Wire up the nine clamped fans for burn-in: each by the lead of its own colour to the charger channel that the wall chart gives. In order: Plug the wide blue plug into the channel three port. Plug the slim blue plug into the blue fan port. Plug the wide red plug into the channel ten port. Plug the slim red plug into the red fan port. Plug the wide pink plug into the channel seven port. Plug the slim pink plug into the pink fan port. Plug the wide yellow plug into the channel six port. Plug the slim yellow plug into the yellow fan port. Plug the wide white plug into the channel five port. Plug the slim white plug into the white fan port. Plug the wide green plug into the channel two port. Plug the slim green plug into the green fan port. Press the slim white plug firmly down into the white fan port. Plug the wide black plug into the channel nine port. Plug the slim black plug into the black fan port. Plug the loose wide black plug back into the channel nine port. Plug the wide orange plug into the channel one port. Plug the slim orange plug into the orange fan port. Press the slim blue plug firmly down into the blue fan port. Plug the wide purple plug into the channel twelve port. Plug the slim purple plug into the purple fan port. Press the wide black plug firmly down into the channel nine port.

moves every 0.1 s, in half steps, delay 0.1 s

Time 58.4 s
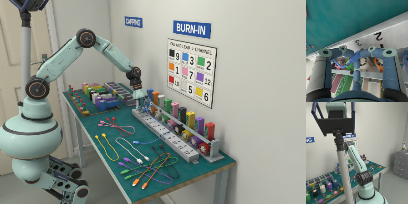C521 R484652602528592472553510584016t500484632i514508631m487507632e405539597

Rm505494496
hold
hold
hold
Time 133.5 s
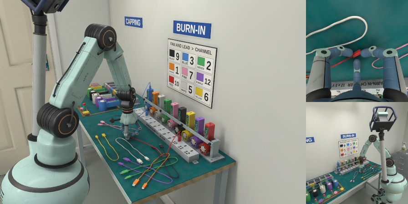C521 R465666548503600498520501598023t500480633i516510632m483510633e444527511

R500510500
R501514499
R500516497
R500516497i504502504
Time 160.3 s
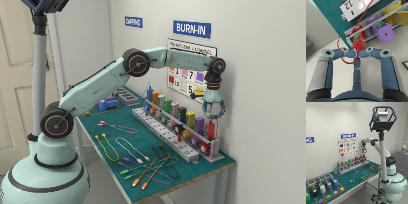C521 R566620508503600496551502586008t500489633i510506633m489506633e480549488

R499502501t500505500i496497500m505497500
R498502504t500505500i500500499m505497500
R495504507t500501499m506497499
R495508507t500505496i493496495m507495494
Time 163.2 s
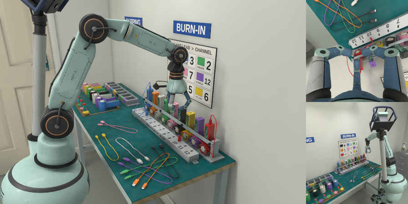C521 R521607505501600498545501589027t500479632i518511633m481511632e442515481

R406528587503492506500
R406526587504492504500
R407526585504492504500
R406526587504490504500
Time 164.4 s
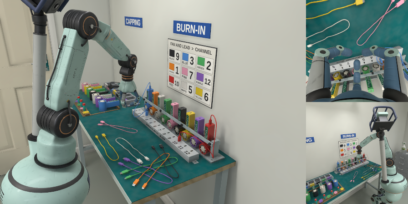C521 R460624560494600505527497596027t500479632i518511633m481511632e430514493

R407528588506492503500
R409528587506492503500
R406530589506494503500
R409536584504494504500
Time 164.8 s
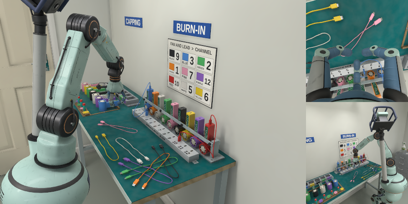C521 R439630578492599507521495598027t500479632i518511633m481511632e428518505

R418560576504494504500
R437582561506494503500
R459590541
R481586520
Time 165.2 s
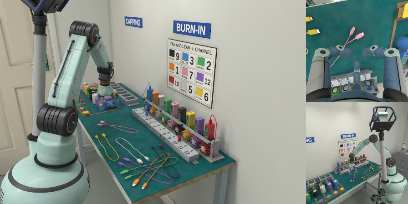C521 R424640593490599508518494598027t500479632i518511633m481511632e425527520

R493570507501498501500
R499552501
R500526500
R500510500
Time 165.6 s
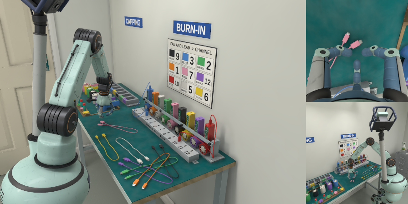C521 R420657597489599509516493598027t500479632i518511633m481511632e425534529

hold
hold
R501496501499496493500t500494500i505503500m495503500
R499490501495490486500t500487504i515509508m485509508
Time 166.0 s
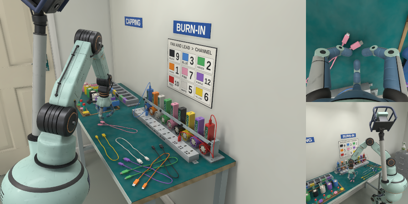C521 R420658597490599509516493598027t500479632i518511633m481511632e425535530

R494486500488482478500t500484510i516509511m485509511
R493488498483478472500t500486510i513507509m488507509
R492490500481478471500m494503505
R490492498483480472500t500496503
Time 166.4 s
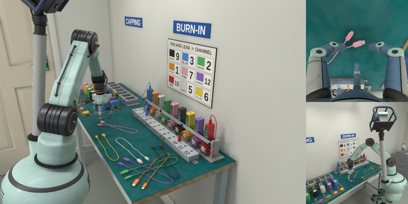C521 R419656596506600499502501600064t500460642i535520643m465520643e420535532

R490494495485482478500t500499501
R492498494489488485500
R496500498495494491500
hold
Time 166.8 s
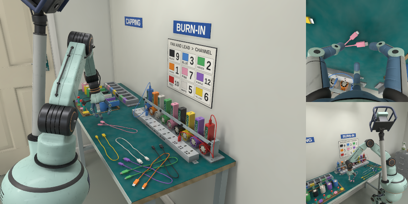C521 R418655595520598491491511599068t500459644i536521644m464521644e415537535

Rt500499500
hold
R499502499
R496518496
R495534494499500501500
R496534496
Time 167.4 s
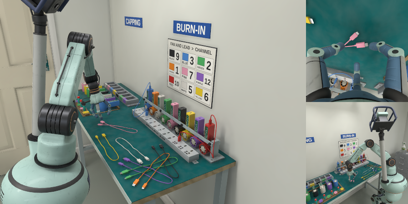C521 R417656595521597491491511599068t500458644i536521644m464521644e414538536

R499522499
R501514499
R503508500
R510504493
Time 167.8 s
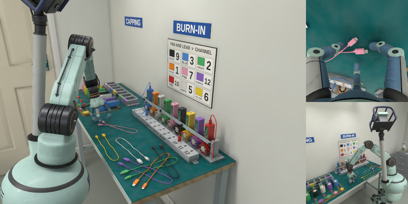C521 R417662594521597490491512599068t500458644i536521644m464521644e414541538

R519502485
R523500481
R521500481
R522500483
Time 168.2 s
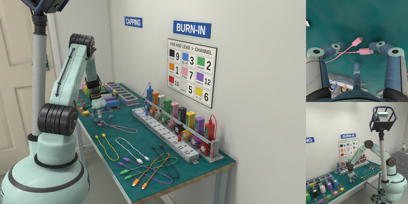C521 R420662592521597491491511599068t500458644i536521644m464521644e416540537

R523500484
R524500500
R523500514
R523500522500500500500
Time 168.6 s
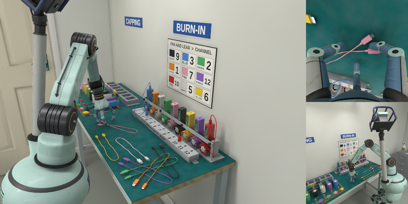C521 R425662589520597491491511599068t500458644i537521644m464521644e418539535

R523498522
R515494513
R504488504
R499474501
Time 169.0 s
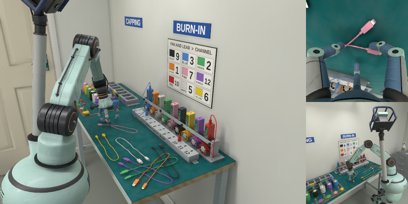C521 R430662593520597490491512599068t500458644i537521644m464521644e420541537

R499466501t500504497i494497493m505497493
R493478510503504503500t500509493i489494489m510494488
R487496518507510505500t500512489i490495490m510495490
R488504519511520509500t500510492i491495495m509495495
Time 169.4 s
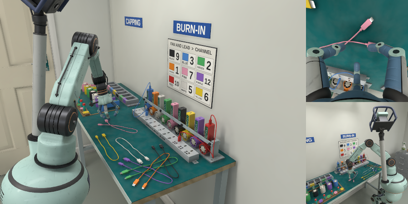C521 R429656594519598491492510599056t500463641i530517638m469517638e420538534

R489504515516532515500i492496498m508495498
R492504512520542522500i495497499m505497499
R491504514523546525500t500503500i496498500m504498500
R492504512519542523500t500506500
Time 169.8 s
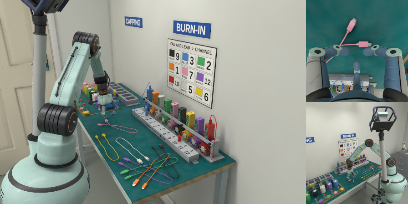C521 R426657598508600499514499599034t500472633i520512633m479512633e422537533

R493504510513534520500t500504499i499499499m502499499
R494502508509526516500t500507496i493496495m508496495
R494502508507518513500t500501498i497498498m504498498
R497502506504510507500t500504498i492496496m507496496
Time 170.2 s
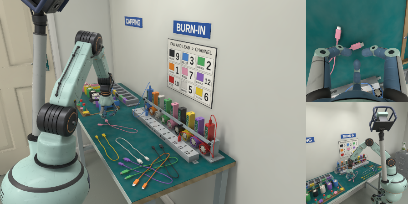C521 R424658601495599510540493591025t500478632i517510631m483510631e425536531

Rt500499502i503502503m496502503
hold
hold
R494508500500508500500
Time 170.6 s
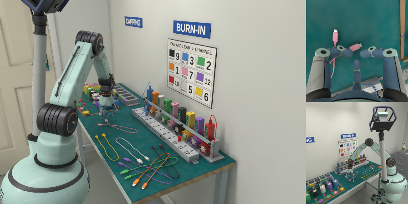C521 R424659601492599512544493589020t500480631i514509631m485509631e426536531

R492516500500518500500
R493524498500516500500
R499530499500512500500
R500530500
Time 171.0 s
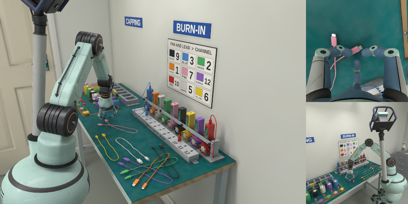C521 R422662601493599513552493585026t500479632i518511633m482511633e425538533

R500526500
R500518500
R500512500
R499508499
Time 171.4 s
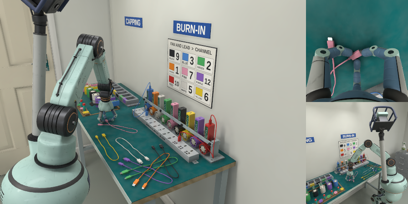C521 R422667601493599513555493583026t500479632i518511632m482511633e426540535

R500506497
R500506497
hold
Ri500499501
hold
Rt500505500i497497501m504497500
Ri497498501
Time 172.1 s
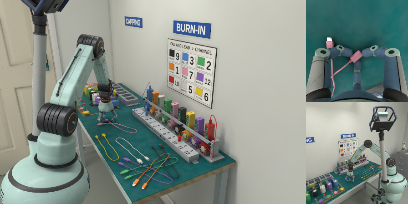C521 R422668601493599513555492583026t500479632i518511632m482511632e426541535

R501508499m504497500
Rt500499500i496498501m504497500
R500508497t500498500m500500499
Ri496498501
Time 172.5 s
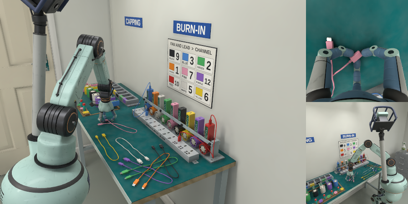C521 R422668602493599514555492583021t500482633i518510632m486508633e426541535

Rt500502499i499499500m503499499
Rt500504498i496498498m506497497
Rt500505497i494496497m508495496
R500500497t500504498m506496496
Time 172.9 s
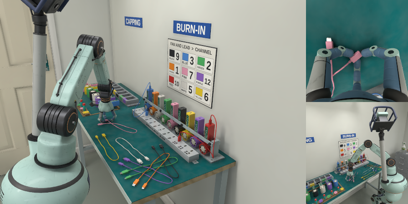C521 R422668602493599514555492583019t500483632i517510631m487508632e426541535

R500490497i496497499
R501476499
R500466500t500502499i499500500m503497498
R500466500
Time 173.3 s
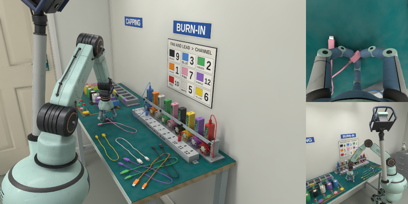C521 R423664601493599513555493583017t500483632i515508631m488508632e426539534

R500470500
R500482500m503496498
hold
hold
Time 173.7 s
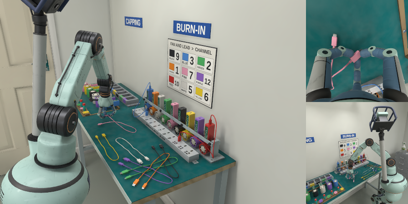C521 R423659601493599513555493584017t500483632i515508631m488508632e425536531

hold
hold
R500476500t500503498m504495497
R500452500497500497500i498500500
